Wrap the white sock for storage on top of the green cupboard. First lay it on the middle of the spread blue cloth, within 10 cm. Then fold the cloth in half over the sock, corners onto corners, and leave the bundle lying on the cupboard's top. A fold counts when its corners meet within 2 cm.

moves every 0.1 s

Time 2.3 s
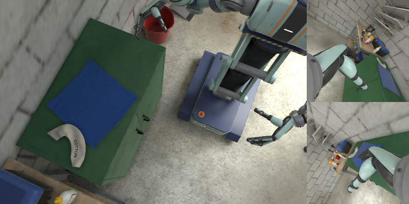C574 R501724391514526405404526493096t515488623i521606624m504606625r487607622e560774465 L599734295412536532527482595096t515512623i521394624m504394625r487393622e702774326

R501499502 L501499502
Rm500498500
Ri498500500m500481499r500489501
Ri496500500m500456485r500458494
Ri495500500m502445462r502437467
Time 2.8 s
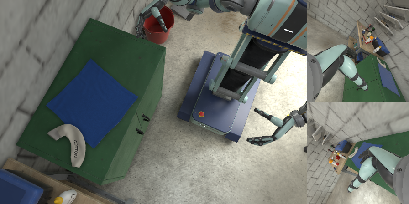C574 R501724391514526405404526493086t515488623i518605624m504572617r487577620e560774465 L599734295412536532527482595096t515512623i521394624m504394625r487393622e703774326

Rm502459456r503449447
Ri498500500m502482469r502478457
Rr501496479
Rm500499494r500499493 L500499501
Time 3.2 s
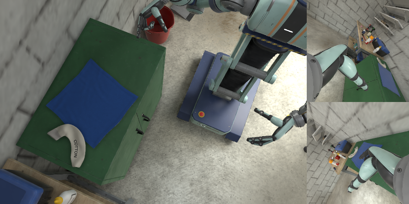C574 R501724391514526405404526493071t515488623i516605624m506543578r490540570e560774465 L599734295412536532527482595096t515512623i521394624m504394625r487393622e703774326

Rm500500495r500500495
R497501497500498500500
R491502489501496499500
R482504478503492499500
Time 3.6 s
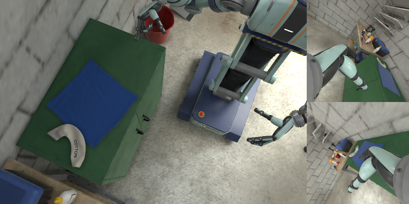C574 R498724387519527406404527489072t515488623i515605624m506543574r490540566e558773464 L599734295412536532527482595096t515512623i521394624m504394625r487393622e702773326

R473505468505488499500
R467506462506486500500t500501500i500499500
R466506461506484501500i499500500
R468505462507483502500t500504501i500497501
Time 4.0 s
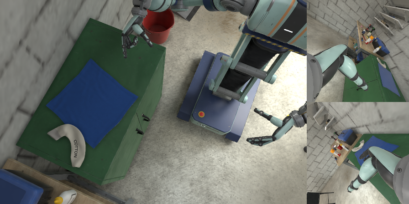C574 R485727371539535415409528470070t515489623i515605624m506543574r490540566e538764461 L599734295412536532527482595096t515512623i521394624m504394625r487393622e702773326

R470503464507484504500t500503501i500496501
R471502465507484506500t500500501i500499500
R472502467506484508500t500501500i500498500
R473502469506485509500t500499500i500502500
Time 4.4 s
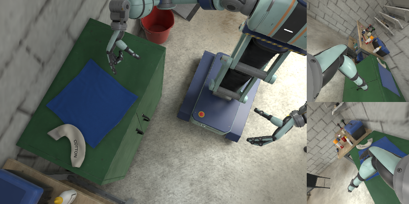C574 R473729356555547431417525451067t515490624i515602625m506543574r490540566e520749454 L599734295412536532527482595096t515512623i521394624m504394625r487393622e702773326

R476501471506486509500t500502501i500499501
R480500477505487509500t500499500i500502500
R484499482504489509500
R486500486504491508500t500499500i500501500
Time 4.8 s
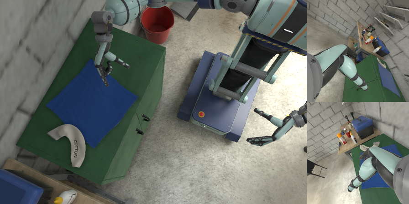C574 R464729347560559446424520437068t515490624i515603624m506543574r490540566e508733446 L599734295412536532527482595096t515512623i521394624m504394625r487393622e702773326

R487500488504492508500
R487499488504493509500
R488498487503493509500
R487496485503492510500i500501500
